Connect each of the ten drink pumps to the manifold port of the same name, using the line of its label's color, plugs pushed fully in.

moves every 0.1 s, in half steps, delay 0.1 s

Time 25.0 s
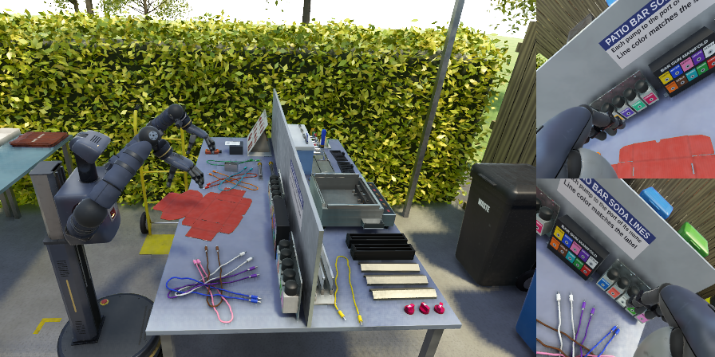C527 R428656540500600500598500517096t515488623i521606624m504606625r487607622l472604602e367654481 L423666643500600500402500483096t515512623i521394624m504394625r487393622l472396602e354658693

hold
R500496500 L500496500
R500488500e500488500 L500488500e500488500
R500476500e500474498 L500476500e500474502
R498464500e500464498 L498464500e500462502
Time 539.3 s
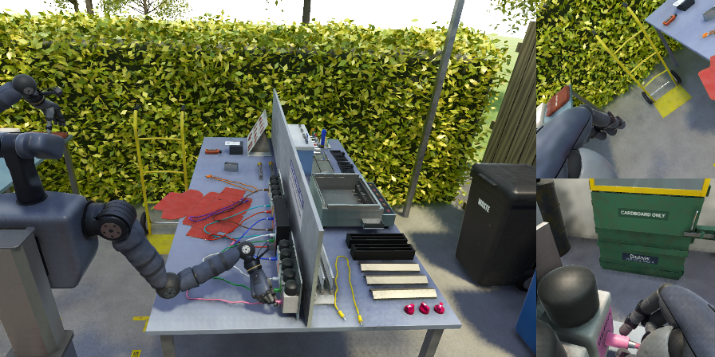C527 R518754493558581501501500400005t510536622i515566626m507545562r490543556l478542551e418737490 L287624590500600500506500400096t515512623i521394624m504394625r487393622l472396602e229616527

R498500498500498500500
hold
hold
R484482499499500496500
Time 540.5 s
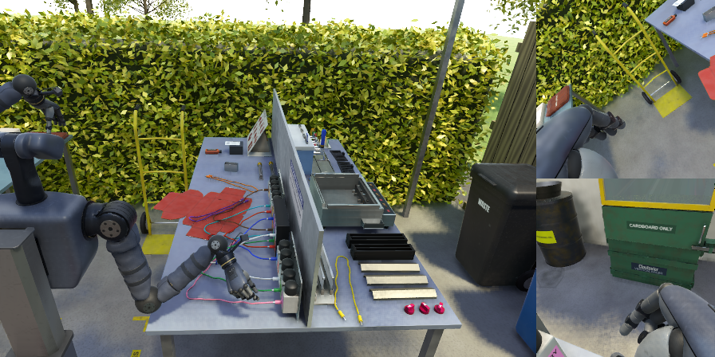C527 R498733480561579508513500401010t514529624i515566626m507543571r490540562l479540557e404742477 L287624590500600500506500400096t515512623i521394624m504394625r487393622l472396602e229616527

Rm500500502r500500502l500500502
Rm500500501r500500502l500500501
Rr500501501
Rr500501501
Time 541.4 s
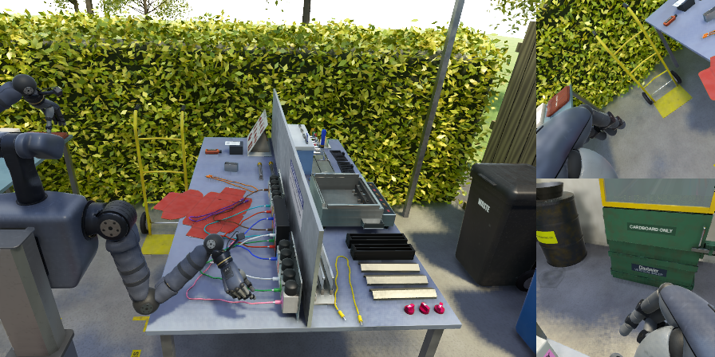C527 R496731480561579508514500401010t515529624i515565625m506543574r490540566l479539559e402742477 L287624591500600500506500400096t515512623i521394624m504394625r487393622l472396602e229616529

B532500500
B540500501
B546500501
B552500501
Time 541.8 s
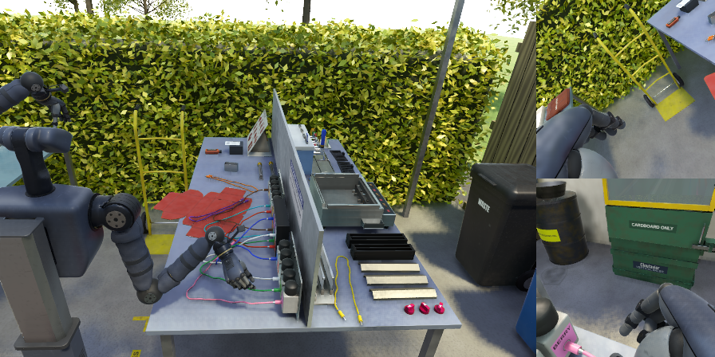C527 R495732494561579508514500401010t515529624i515565625m506543574r490540566l479539559e401742490 L286624605500600500506500400096t515512623i521394624m504394625r487393622l472396602e228616542

B557500500
B561500500
B565500500
B567500501
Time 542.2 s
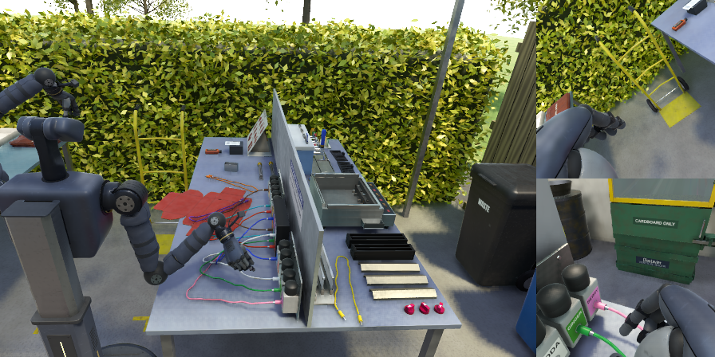C527 R493732519561579508514500401010t515529624i515565625m506543574r490540566l479539559e400742515 L284624630500600500507500400096t515512623i521394624m504394625r487393622l472396602e226616567

B568500501
B569500500
B568500500
B566500501
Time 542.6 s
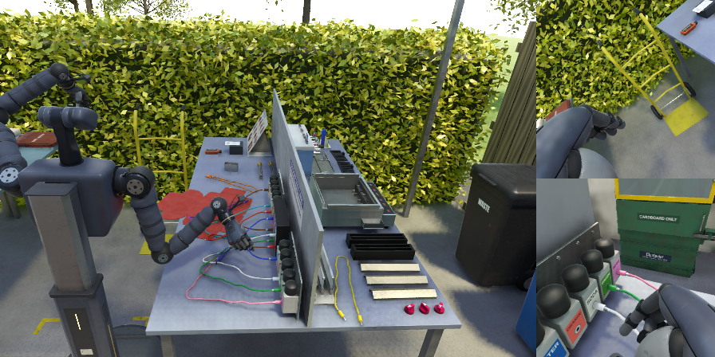C527 R491732546561579508514500401010t515529624i515565625m506543574r490540566l479539559e398742546 L282624657500600500507500400096t515512623i521394624m504394625r487393622l472396602e224616597

B563500501
B559500500
B555500500
B549500500
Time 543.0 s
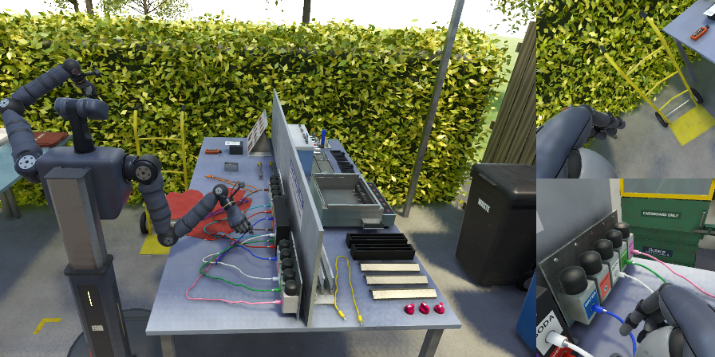C527 R489732579561579508514499401010t515529624i515565625m506543574r490540566l479539559e396742574 L280624689500600500507500400096t515512623i521394624m504394625r487393622l472396602e222616625

B543500500
B536500500
B529500500
B521500500
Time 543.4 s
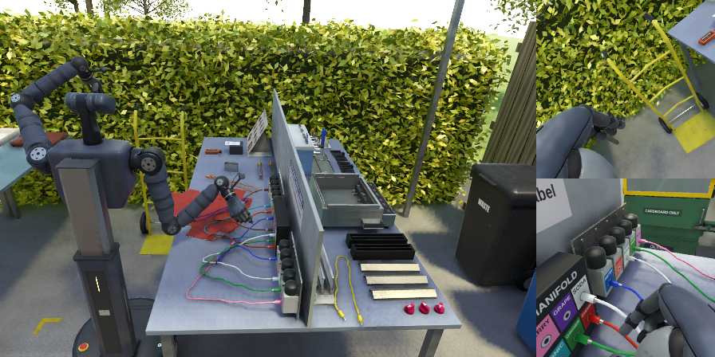C527 R488732599561579508514499401010t515529624i515565625m506543574r490540566l479539559e394742594 L278624709500600500507500400096t515512623i521394624m504394625r487393622l472396602e221616645

B512500500
hold
hold
hold
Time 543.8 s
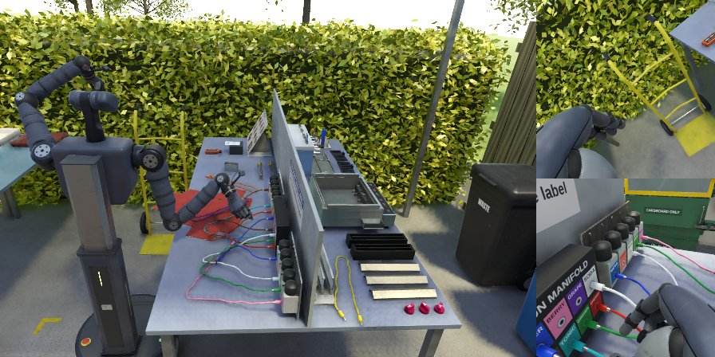C527 R487732605561579508514499401010t515529624i515565625m506543574r490540566l479539559e394742600 L278624715500600500507500400096t515512623i521394624m504394625r487393622l472396602e221616651

hold
hold
hold
hold
